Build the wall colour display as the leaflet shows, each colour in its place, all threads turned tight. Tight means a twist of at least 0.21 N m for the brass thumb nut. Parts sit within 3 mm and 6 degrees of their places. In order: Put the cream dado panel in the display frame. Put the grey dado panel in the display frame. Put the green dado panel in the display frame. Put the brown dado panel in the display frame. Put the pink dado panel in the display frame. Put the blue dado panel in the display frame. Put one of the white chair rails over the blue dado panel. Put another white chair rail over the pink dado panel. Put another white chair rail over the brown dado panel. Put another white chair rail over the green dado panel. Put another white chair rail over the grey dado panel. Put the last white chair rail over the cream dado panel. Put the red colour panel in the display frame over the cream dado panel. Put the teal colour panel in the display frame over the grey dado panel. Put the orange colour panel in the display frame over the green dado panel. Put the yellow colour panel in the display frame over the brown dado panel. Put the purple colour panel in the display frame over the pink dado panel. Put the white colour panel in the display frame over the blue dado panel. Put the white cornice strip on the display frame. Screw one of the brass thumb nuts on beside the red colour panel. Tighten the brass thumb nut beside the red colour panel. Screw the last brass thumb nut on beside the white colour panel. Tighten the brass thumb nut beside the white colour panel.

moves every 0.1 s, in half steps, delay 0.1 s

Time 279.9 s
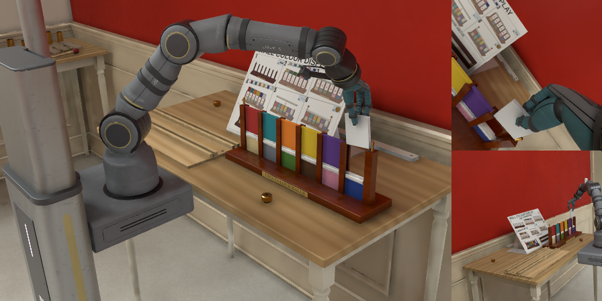C525 R569615537507600494574499567004t512531605i517548606m504547605e473567541

R503506497510500506500
R507508492513500510500
R510510491513500511500
R507508494510500508500
R504504495
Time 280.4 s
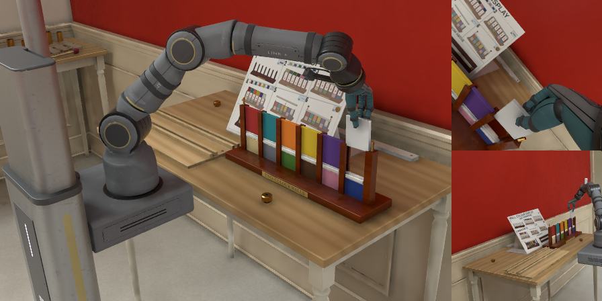C525 R570617536501600502574498567004t512531605i517548606m504547605e477571539

hold
hold
hold
R502506501
R502514501502500501500
R502530501501500503500
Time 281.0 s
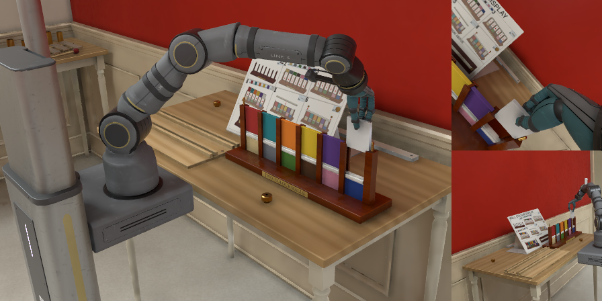C525 R570618536500600503574498567004t512531605i517548606m504547605e478572538

R502544501501500503500
R502558501501500503500
R500562500
R500558500
R499546502
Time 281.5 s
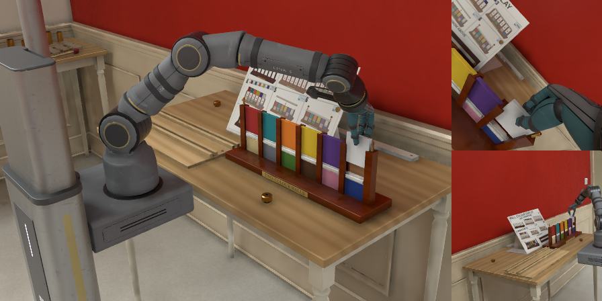C525 R570628536499600504574498567004t512531605i517548606m504547605e479573538

R499532502
R499520502
hold
hold
hold
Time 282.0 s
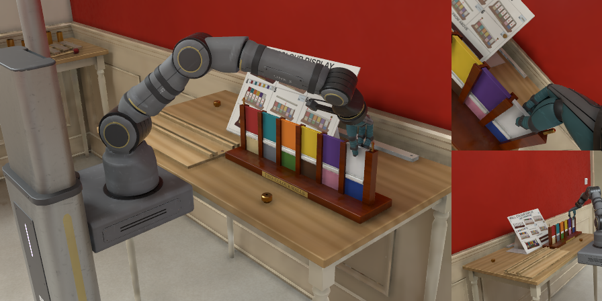C525 R570634536499600504574498567004t512530605i517548606m504547605e480574537

R500502500t499503499i500498499m500496498
Rt500501500i500499500m500499500
Rt500499500i500501500m500501500
R502498501i500502500m500502500
Rt500499500i500502500m500502500
Rt500498500i500503500m500503500
Rt500494499i500506500m500506500
Rt500490499i500510499m500511500
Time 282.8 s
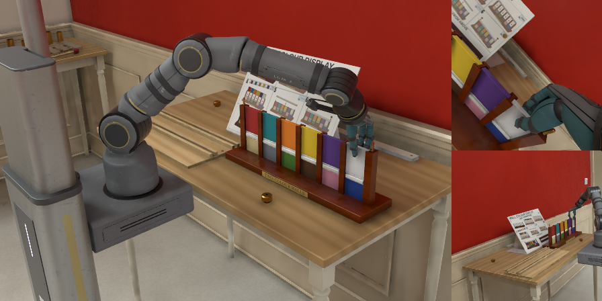C525 R570634536499600504574498567011t512527605i517552606m504551605e480574537

Rt500487499i500513499m500515500
Rt500484500i501516500m500517500
Rt500486500i501513500m500513500
hold
R500498500
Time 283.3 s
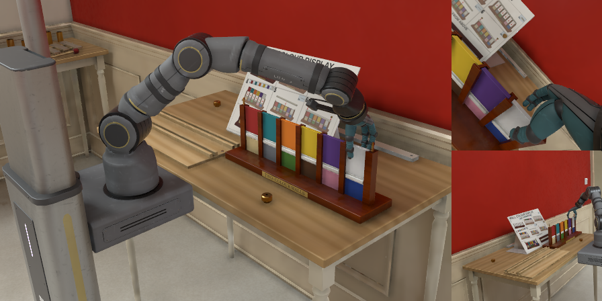C525 R570634536499600504574498567047t512510605i518569606m504570605e480574537

R500490500e498490493
R500476500e498476493
R500458500e498460495
R499442502e498450499
R499436502e499446502
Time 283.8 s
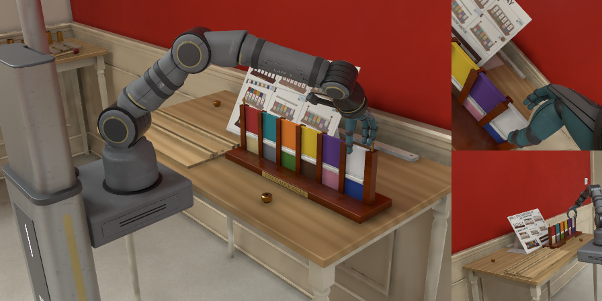C525 R570627536499600504574498567052t512507605i518571605m504571605e479568536

R499440502e499446502
R502448501e502448501
R502446501e500448500
R500446500e500448500
R499448502e500450500
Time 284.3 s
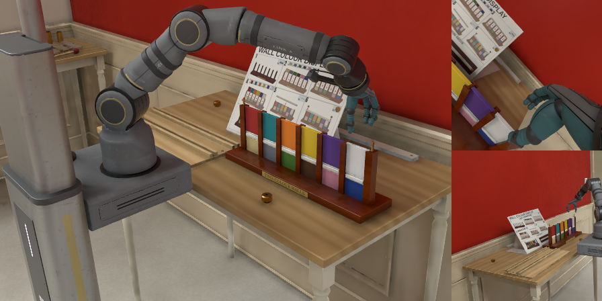C525 R570615536499600504574498567052t512507605i518571605m504571605e479557537

R500452500e500452500
R502458501e501452498
R500468500e503456499
Re503472499
hold
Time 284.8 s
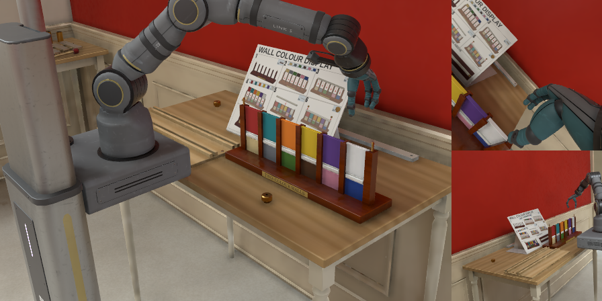C525 R570607536499600504574498567052t512507605i518571605m504571605e480547536

hold
hold
hold
B501499500
B507492500
R502498501 B517481500
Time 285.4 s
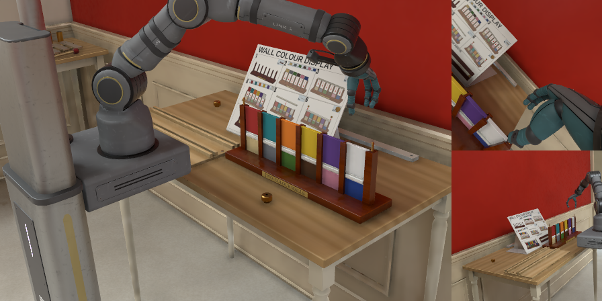C525 R570606536499600504574498567052t512507605i518571605m504571605e480547536

B527470500
B534462500
B538457500
B540455500
B538457500
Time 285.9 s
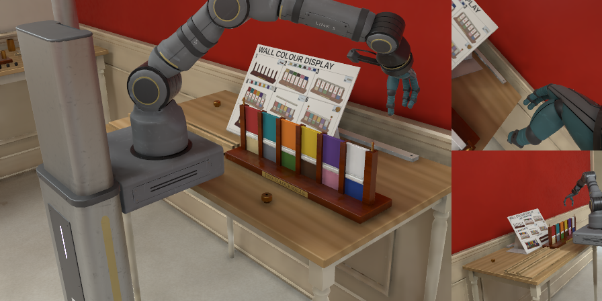C525 R597606531499600504574498567052t512507605i518571605m504571605e507547532

B533463500
B525472500
B516482500
hold
hold
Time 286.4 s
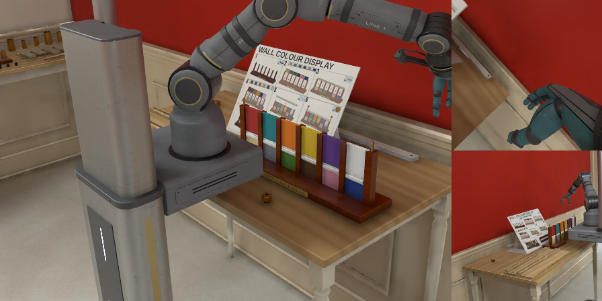C525 R615607528498600504574498567052t512507605i518571605m504571605e524547529

hold
hold
hold
R500504511
R501510524
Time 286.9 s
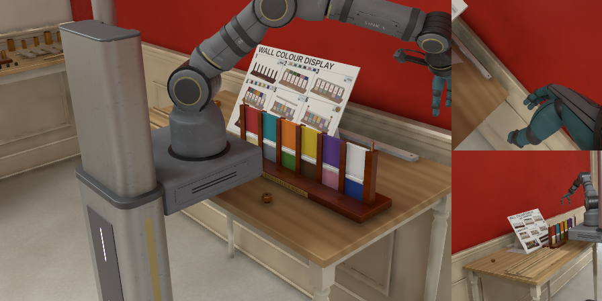C525 R614606528499600504574498567052t512507605i518571605m504571605e523547529

R502524548
R503538570
R503556596498502499500
R503568617498504499500
R503578628
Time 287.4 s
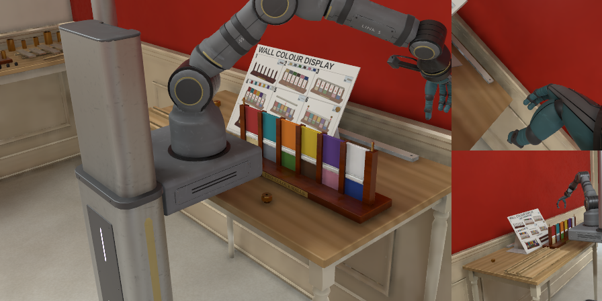C525 R614616544499600504575498566052t512507605i518571605m504571605e524546535

R502582632498504499500
R502584632496504499500
R502584632496504499500
R502586630496504499500
R505584629
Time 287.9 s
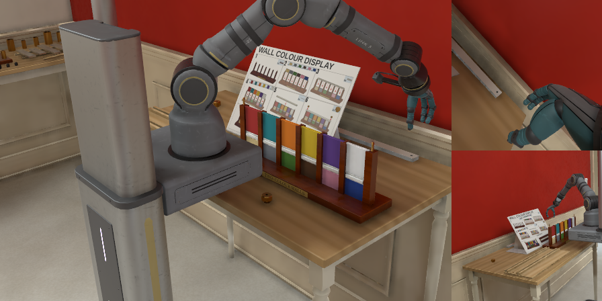C525 R615634573499600501577500564052t512507605i518571605m504571605e528551546

R505584629498504499500
R504584622498504499500
R503580607
R503572585
R504556555
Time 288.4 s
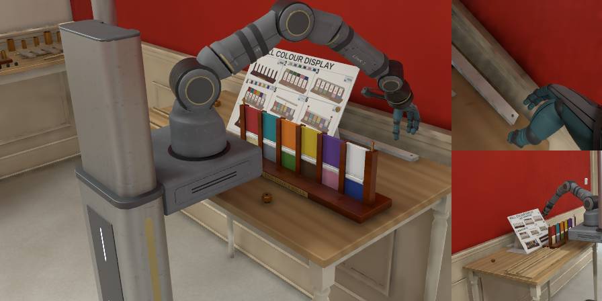C525 R616651596499600500578501562052t512507605i518571605m504571605e533561558

R503540531
R502522512
R500510504
hold
hold
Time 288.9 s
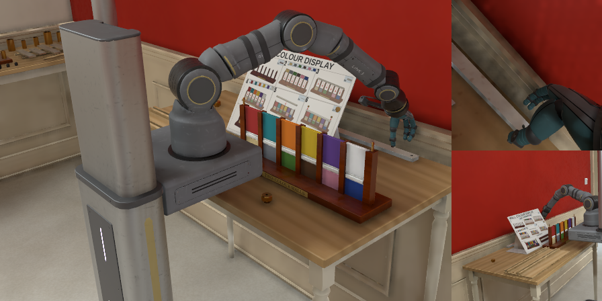C525 R616658602500600500578500562052t512507605i518571605m504571605e535568562

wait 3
R501498498
hold
hold
R500500504t500505500i500496500m499496500
R499504513498502499500t501504500i500497500m499498500
R500514522t500502500i500498500
R500526526t500501500i500499500m500499500
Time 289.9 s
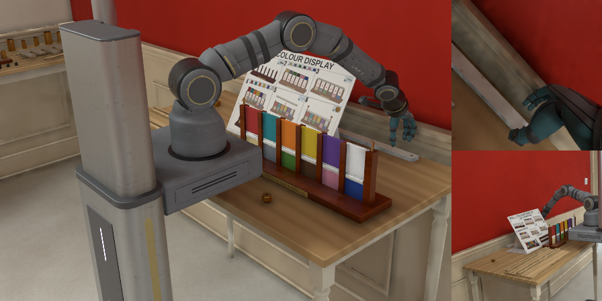C525 R616658603500600500579500562045t513510605i518569605m503567605e535569564

R502544527500500500500t500506500i500496500m501499500
R502562527t501510499i500493499m501498499
R500570522t500501500i500499500m501504500
R509508506499500502500t500499500i500499500m502505500
R510508506498500506500t500498500m503507500
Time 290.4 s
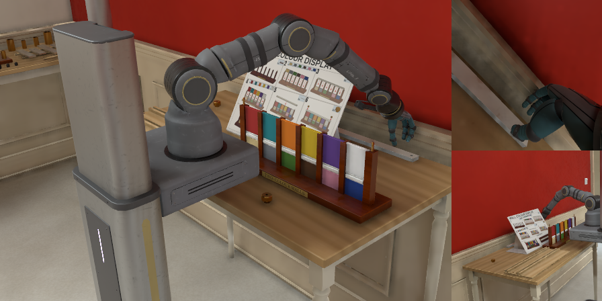C525 R617659605509600503580491559034t513515604i518565605m500560605e536571563

Rm504507500
Rm503513501
Rm503517502
R503508508m503519501
R502508507m503520501
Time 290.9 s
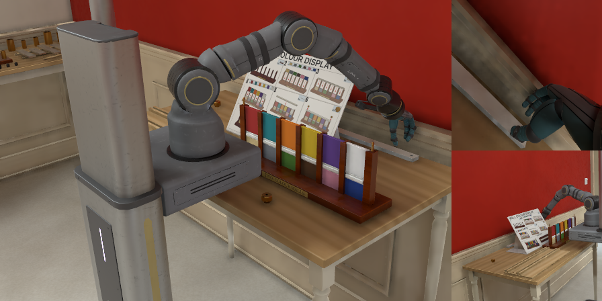C525 R618658605509600504581490558033t513515604i518565605m504557605e536569561

R500508506m503520500
Rm502520500
R500504506m502520499
hold
R500502506m502518498
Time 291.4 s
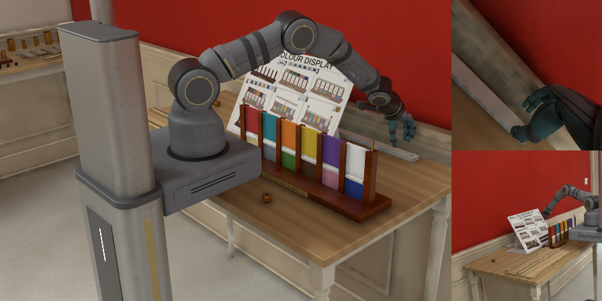C525 R617659604508600503581492558037t513515604i518565605m504564605e536569560

R500502506496494505500
R497500503494492509500m501515499
R492500499493492512500
R488498497492490516500m501511500
R487498495492492514500m501508500
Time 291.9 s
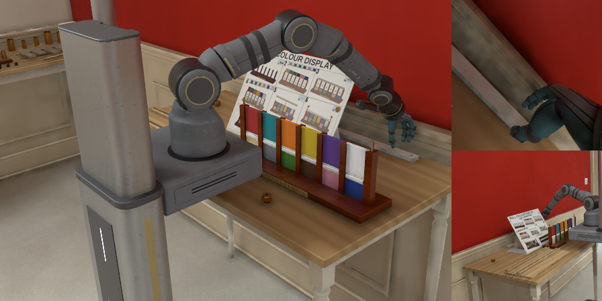C525 R615659603503600501579497561043t513514604i518564605m504575605e535568561

R493498497494494510500m501502500
R497500497m500497500
Rm499490500
Rm499488500
hold
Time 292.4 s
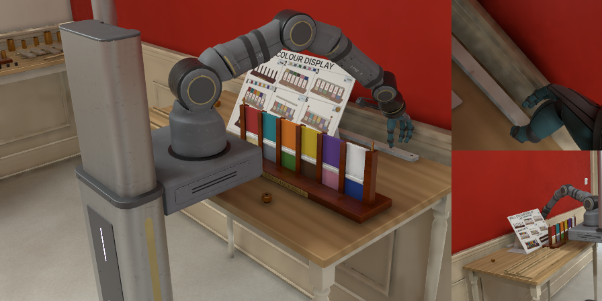C525 R614659602498600498578502563041t513514604i518564605m504572605e535568563

hold
hold
R499500497
Rm500499500
hold
hold
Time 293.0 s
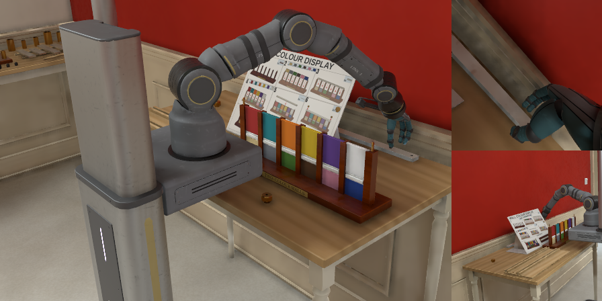C525 R614659602498600498578503563038t513514604i518564605m504565605e535568563

hold
R488502497501510498500t500495500i500505500m500505500
R476508495504520495500t500489500i500511500m500510500
R475512499t500484500i500515500m500515500
R482516502t500482500i500517500m500518500
R491516507500504500500t500484499i500515499m500516500
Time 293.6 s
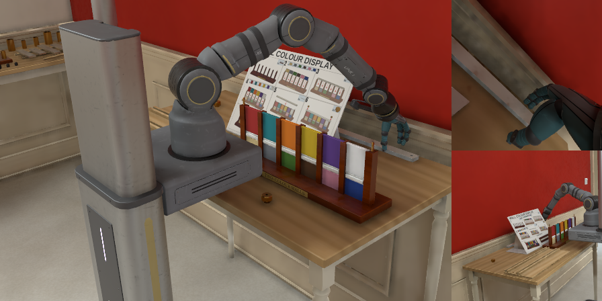C525 R611661602500600500583500556061t513503605i518577606m504576605e534565562

R493518506
R496512505
hold
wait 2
R500500500
R501502503
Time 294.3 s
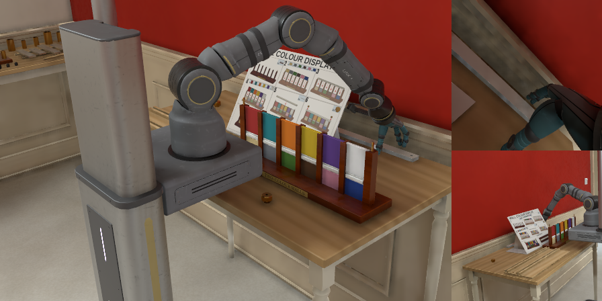C525 R610663603500600500584500555081t513490603i518589604m504589605e534566563

R503504508500498500500
R505506509
R504510506
R503512503
R501514503
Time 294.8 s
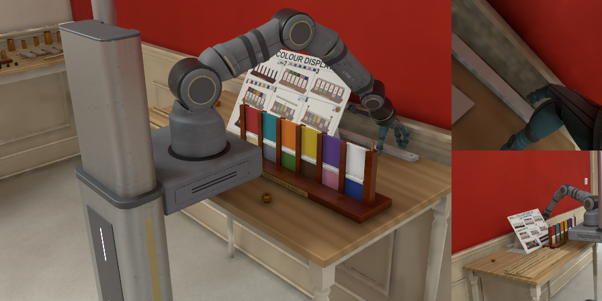C525 R610665604500600500583500556081t513490603i518589604m504589605e534568564

R500514500
R500514500
R500510500
R500506500
hold
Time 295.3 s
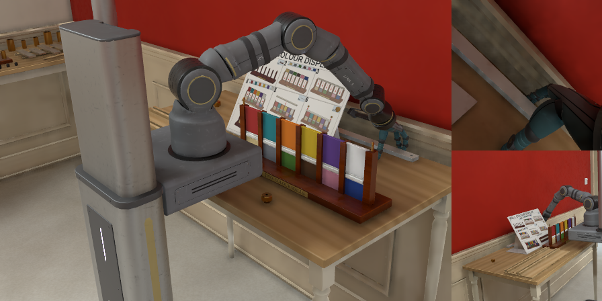C525 R610668604500600500583500556081t513490603i518589604m504589605e535570564

hold
Rt500502501i500498501m500497500
Rt500507501i500492501m500492500
Rt500511501i500488501m500488500
Rt500512501i500488500m500488500
Ri500489499m500488500
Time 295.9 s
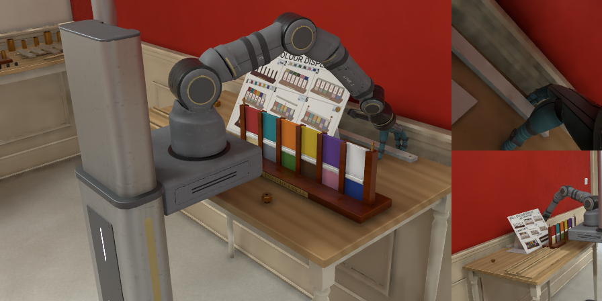C525 R610668604500600500583500556071t513496604i518579606m504580605e535570564

Rt500506499i500489500m500488500
Rt500503498i500488500m500488500
Rt500507499i500494500m500495500
Rt500510500i500495500m500495500
Rt500502500i500498500m500499500
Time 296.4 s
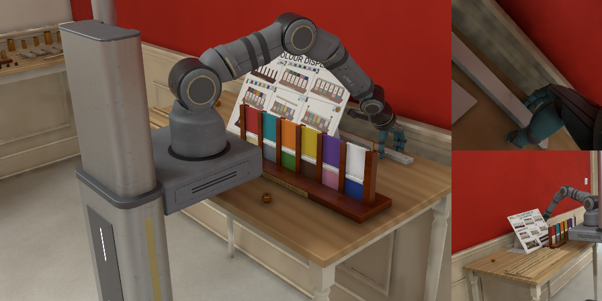C525 R610668604500600500583500556043t513510605i518565605m504565605e535570564

Rt500505500i500494500m500496500
Rt500509499i500492499m500495499
Ri500492499m500495499
Rt500510499
Rt499499501i500505501m500502501
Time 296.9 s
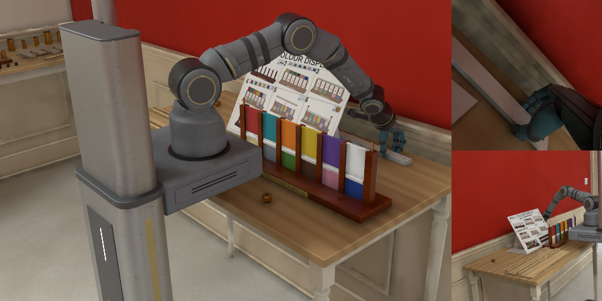C525 R610668604500600500583500556028t513518604i518557605m504560604e535570564

Ri500507501
Rt499497500
Ri500502500
Rt500499500
hold
Rt501505500i500495500m500496500
Rt500505501i501497501m499497501
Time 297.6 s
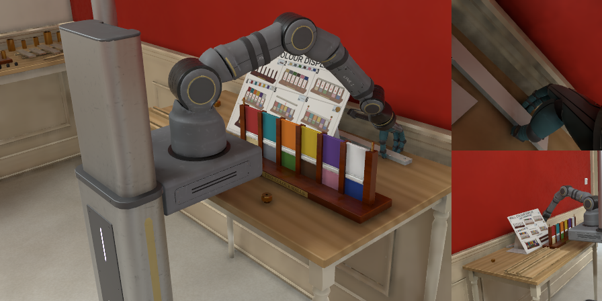C525 R610668604500600500583500556035t512515605i518563606m504562606e535570564

Rt500506501
Rt500506500i501497500m499497500
Rt500509499i500497500m499497501
Rt499510499
Ri500497500
hold
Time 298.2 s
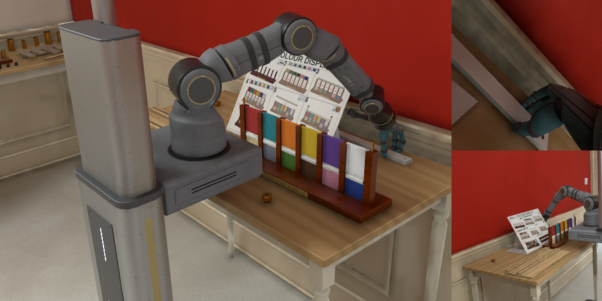C525 R610668604500600500583500556026t512520606i519560607m502559607e535570564

Rt499510498i500497500m500498500
hold
hold
R505502493
R510500485
R521500469
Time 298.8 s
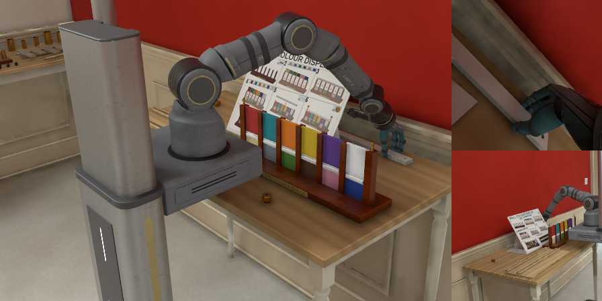C525 R610668604500600500583500556026t511521606i519560607m502560608e535570564

R528500455
R542500437
R550500421500502500500
R560500408
R565500401
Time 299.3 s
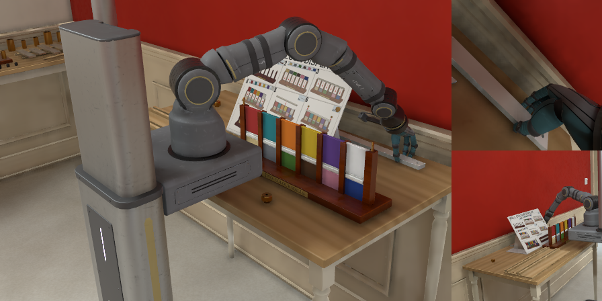C525 R618667592500600500583500555026t511522606i519560607m502561608e539574556

R565500401
R561500406
R551500419
R543500435
R531502454
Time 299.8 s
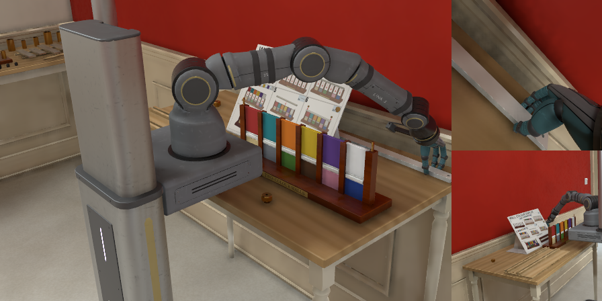C525 R631667572500600500583500555026t511522606i519560607m502561608e542586547

R520500471
R508500484
hold
hold
hold
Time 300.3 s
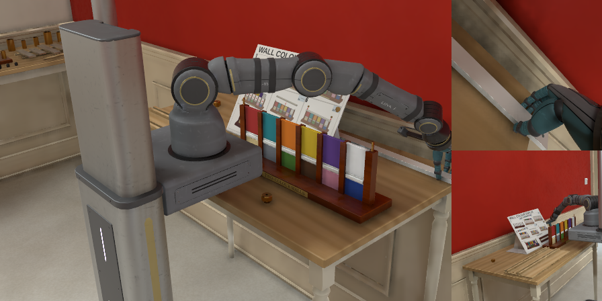C525 R635667567500600500584500555026t511522606i519560607m502561608e543590546

R502502501t500504499i500498500m500498500
Rt500499500i500499500m500499500
Ri500501500m500501500
R500498500t500499500i500502500m500503500
R499488502t500499500i500503500m500504500
R497476503t500498500i500504500m500505500
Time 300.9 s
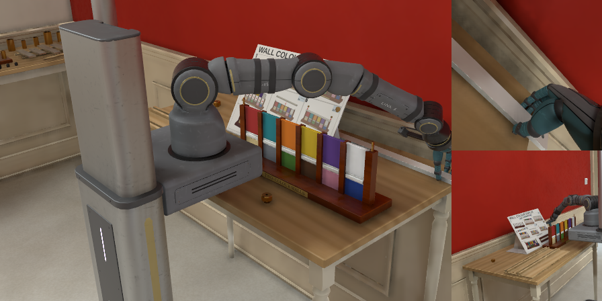C525 R635668567500600500584500555029t511520606i519561607m502561608e543590546

R490466513t501494499i499505499m500505499
R481466527t501491499i499507498m501507498
R462470554500498500500t502487499i499510498m501510498e489428528
R445478575500496500500t501486499i499511499m501512498
R429480592t501490499m500507499
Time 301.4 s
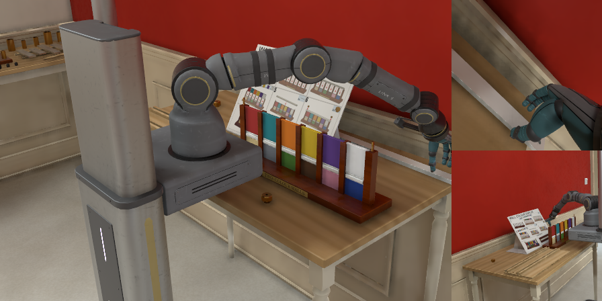C525 R632662571500600500583500555046t512511605i518569606m503570606e542581548

R424482601499496502500
R426484600499496502500t500498500i500501500
R435488593499496502500m500499500
R452492573
R469496550500498500500
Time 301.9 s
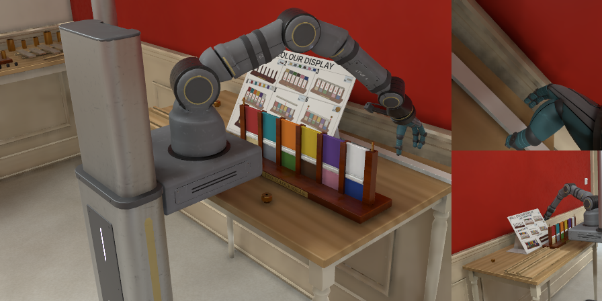C525 R617658592500600500582500558063t512501605i518577606m503577605e536566557

R485498526
hold
hold
hold
R497502503t500502500i500498500m500497500
R493508508t500507500i500493500m500492500
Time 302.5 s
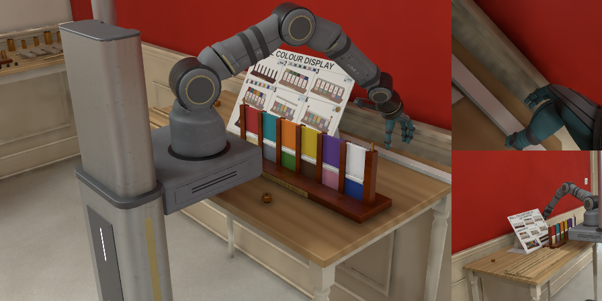C525 R613658599500600500581500558063t512502605i518577606m503577605e534564560

R488518515499498502500t500502500i500500499m501500500
R486530518t500506500i500497500m500499500
R488540515t500501500i500498500m500498500
R491544512t500503500i500494500m500495500
R494536504t500504500i500495500m500495500
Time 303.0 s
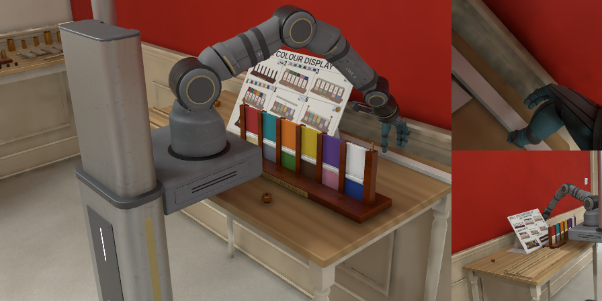C525 R610663602500600499581501559052t512507605i518572605m503572606e535567561

R499526504i500496500m500496500
R500514500
Rt500503500i500497500
Rt501511499i500492499m500496499
Rt500501500i500499500m500499500
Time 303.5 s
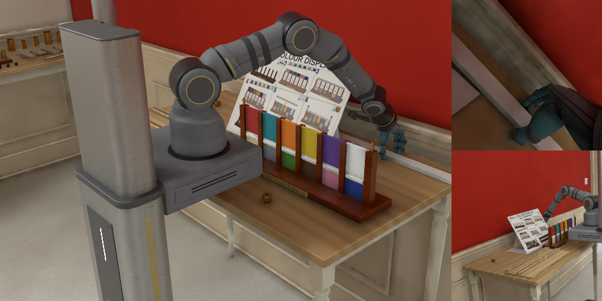C525 R610668602500600499581501559043t513511605i518566605m503567606e536570561

Ri500502500
Rt501503500i500495500m500494500
Rt501510500i500495501m500494501
hold
Ri500494500m500494500
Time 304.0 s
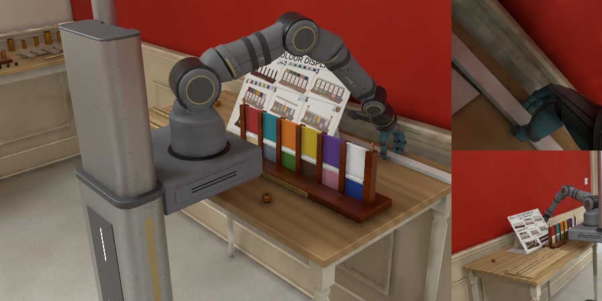C525 R610668602500600500581501559031t513517605i518561605m503562606e536570561

Rt501508499i500493499m500493499
Rt501511498i500492499m500492498
Rt501513498
Rt501514498
Rt501515498
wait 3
R500492500
R500482500
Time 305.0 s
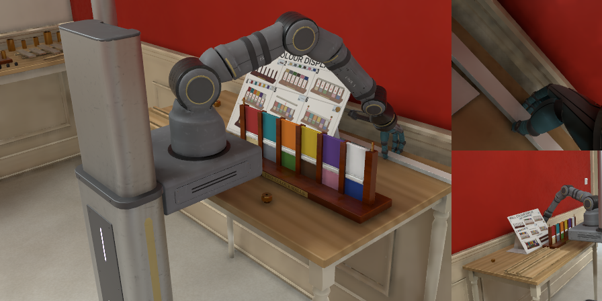C525 R610668602500600499581501559025t514521606i518559606m503559606e536570561

R506464496
R513446488
R529430475
R546418460
R562408441502498501500
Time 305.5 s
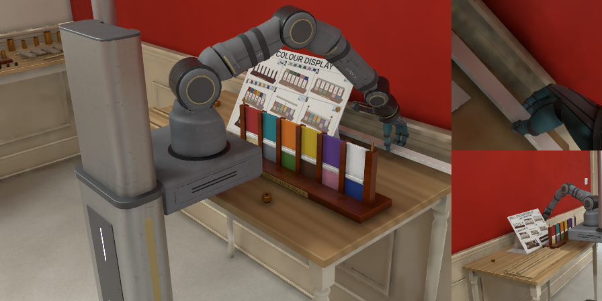C525 R612660600500600499581501559025t514521606i518559606m503559606e534565561

R573404424
R577402408500498500500
R575406398
R560414386500498500500
R545424380
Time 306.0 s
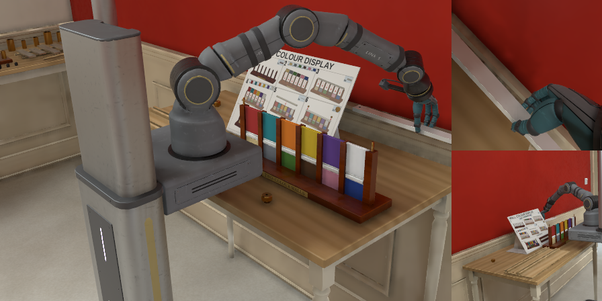C525 R627640584499600500580501560025t514521606i518559606m503559606e536564554

R524436370500498500500
R502444363
R481452357501498498500
R465458355e474452440
R452462354500498500500
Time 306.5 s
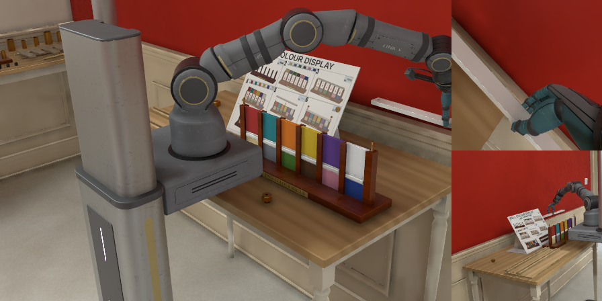C525 R631625552500600500579500561025t514521606i518559606m503559606e535560538

R447464357
R448466365499498502500
R452470378
R461474398500498500500
R470478419
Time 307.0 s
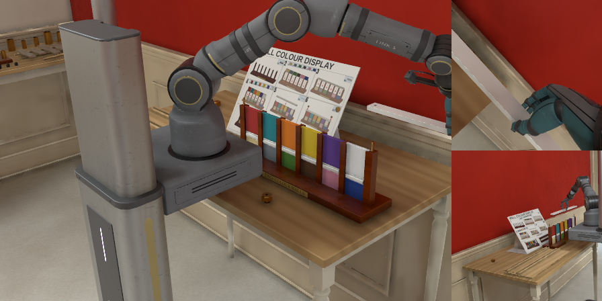C525 R620618523500600500578500562025t514521606i518559606m503559606e528553527

R481484445
R488488465
R494492483
hold
hold
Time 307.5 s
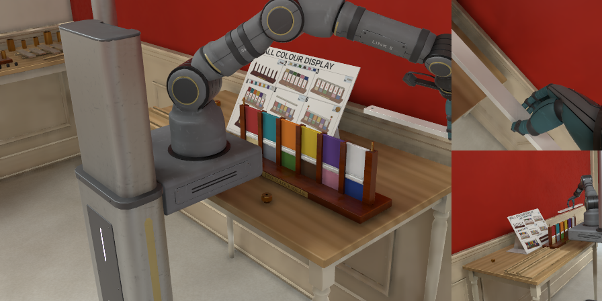C525 R616615513500600500578500563025t514521606i518559606m503559606e527553523

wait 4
R501498503
hold
hold
R499500502
hold
